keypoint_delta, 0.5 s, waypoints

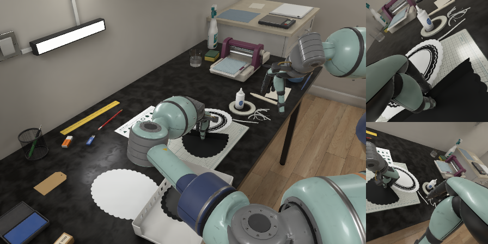R 262 473 762, 0 100 0, -18 0 98, 96, tips 15 -12 123, 21 106 124, 4 106 125, -13 107 122. L 74 747 945, 0 100 1, -32 1 -95, 0, tips 15 -35 125, 21 -50 125, 3 -48 126, -13 -47 122. Camera 773, -1 59 81, 100 1 0

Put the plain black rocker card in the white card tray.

R500500500 L501468500500500500500500500t502478492i498513494m501507496r500500500
